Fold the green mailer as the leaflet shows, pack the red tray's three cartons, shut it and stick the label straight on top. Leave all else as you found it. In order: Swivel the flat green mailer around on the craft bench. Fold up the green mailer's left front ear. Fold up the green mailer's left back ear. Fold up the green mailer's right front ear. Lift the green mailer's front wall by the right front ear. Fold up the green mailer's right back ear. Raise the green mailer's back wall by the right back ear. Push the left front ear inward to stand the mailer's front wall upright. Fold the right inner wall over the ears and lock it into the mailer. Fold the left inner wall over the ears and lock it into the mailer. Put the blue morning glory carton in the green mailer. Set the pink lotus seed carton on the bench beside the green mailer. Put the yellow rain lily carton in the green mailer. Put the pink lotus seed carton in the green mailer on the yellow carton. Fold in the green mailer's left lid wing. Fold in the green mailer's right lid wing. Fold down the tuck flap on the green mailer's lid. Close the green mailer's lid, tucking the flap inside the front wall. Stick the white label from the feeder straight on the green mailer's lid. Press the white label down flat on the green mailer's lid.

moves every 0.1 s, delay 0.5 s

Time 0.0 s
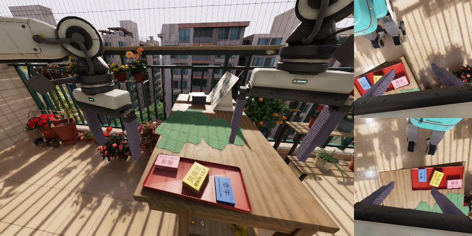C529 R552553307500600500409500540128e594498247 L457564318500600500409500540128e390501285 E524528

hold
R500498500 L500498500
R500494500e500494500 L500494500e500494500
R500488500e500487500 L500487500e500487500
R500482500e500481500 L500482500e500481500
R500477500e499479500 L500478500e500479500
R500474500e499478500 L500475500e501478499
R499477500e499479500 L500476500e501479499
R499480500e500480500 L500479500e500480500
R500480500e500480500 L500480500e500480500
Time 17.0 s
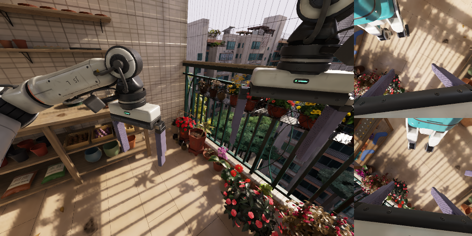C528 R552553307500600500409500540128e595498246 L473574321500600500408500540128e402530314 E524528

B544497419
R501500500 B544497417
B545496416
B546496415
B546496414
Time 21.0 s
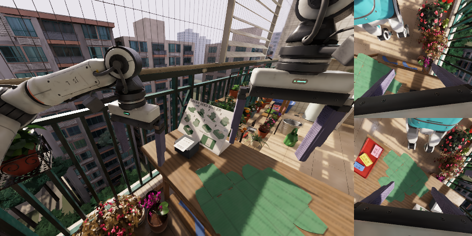C529 R552553307500600500409500540128e595498247 L472574321500600500408500540128e402530314 E524528

E381527
E395524
E425518
hold
hold
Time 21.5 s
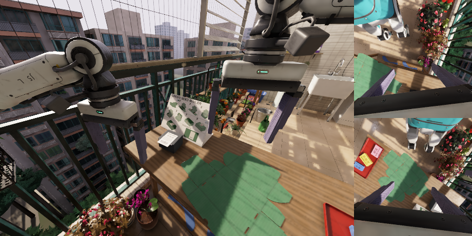C531 R535552317500600500402500521128e589497266 L454573314500600500402500520128e386530292 E512531

hold
hold
hold
hold
hold
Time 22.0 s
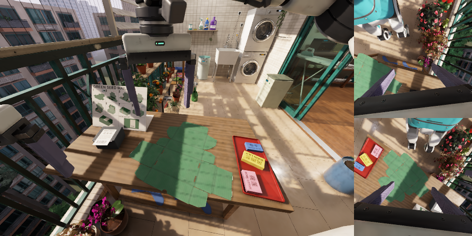C538 R489550323500600500404500471128e561495305 L420571282500600500404500471128e371527229 E483538

R513520498503506500480 L513513518502506498480
R526541496505512501460 L527527537504511496461
R532549497505515502500 L533532545504513496500
R531548496505515502460e535508499 L533531545505514497460
R530547494506515502460e531507497 L532532544506514496460
R530547495506515502460e529509498 L531532544506514496460
R531547496506515502467e526512499 L532532545506514496474
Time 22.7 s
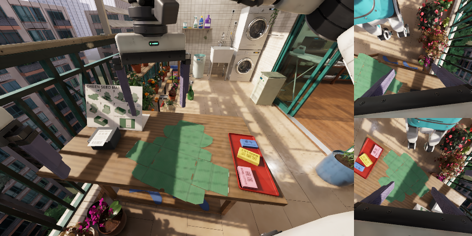C538 R489553323500600502404501472128e562495307 L421573283501600501404502472128e372528229 E482538

R531548496505514503468e524514499 L532532545507514497475
R530547495505514503500 L532532545507513497500
R530547495506514503482 L532531545507513497481
R529548495506514503500e520527505 L532532544508513497500
R527549495505513504492e522543508 L530535542508513498489
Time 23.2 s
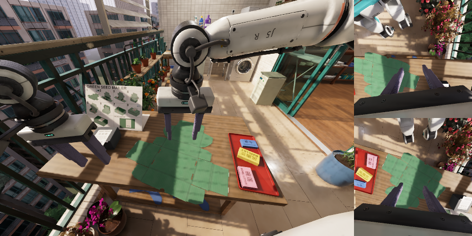C538 R505579320498599514400498500059e581500307 L438590307510599507401510498055e379535249 E482538

R521551496504510503500e519555511 L525542535506510498500
R514552498503507502500e512557510 L519548527505507498500
R507548500e504543508 L509549515504504499500
R502539501501501501500e498532505 L502543505
R500522500e499520502 L500525500
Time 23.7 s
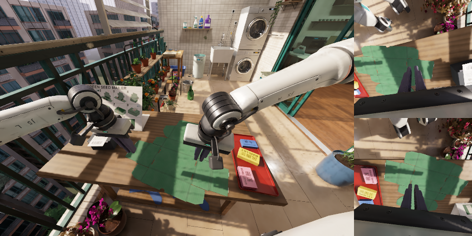C538 R522605318497597525404491526008e593511307 L455607330518597515404514524011e393544265 E482538

R500508500e500508500 L500508500
Le500497501
hold
L500500500
R500501500 L500502500
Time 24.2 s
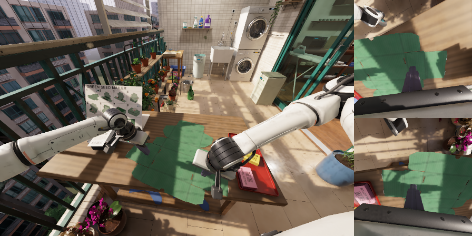C538 R529631317497596529408486536000e598536312 L463631342522596519408514536000e402557270 E482538

R499507501 L499508501
R498514502 L498514502
R498514502 L498514501
R499510501 L499510501
R500508505500498500500 L499508500500499500500
